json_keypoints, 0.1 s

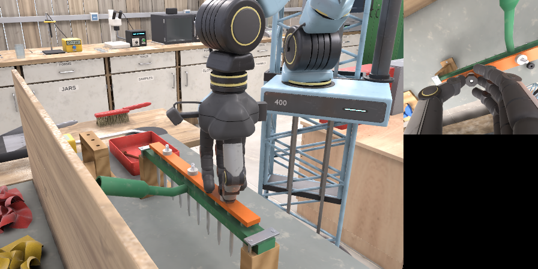R 667 -47 176, 0 0 -100, -86 -51 0, 22, tips 0 -22 175, 30 14 176, 0 23 179, -30 14 176. Camera 1209 144 495, -85 -38 -36, -40 92 -1
{"arm": {"points": [666.8, -47.6, 296.0, 684.6, -36.7, 176.0, 648.6, -58.1, 176.0], "thumb": [0.0, -21.8, 175.4], "index": [30.3, 13.6, 176.1], "middle": [0.0, 23.4, 178.8], "ring": [-30.3, 14.3, 176.0]}}

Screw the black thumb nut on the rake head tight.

{"arm": {"points": [665.4, -47.1, 295.9, 679.0, -45.5, 175.9, 651.8, -48.2, 175.9], "thumb": [0.0, -12.0, 171.4], "index": [30.3, 14.0, 176.1], "middle": [0.0, 11.6, 175.6], "ring": [-30.3, 14.2, 176.1]}}
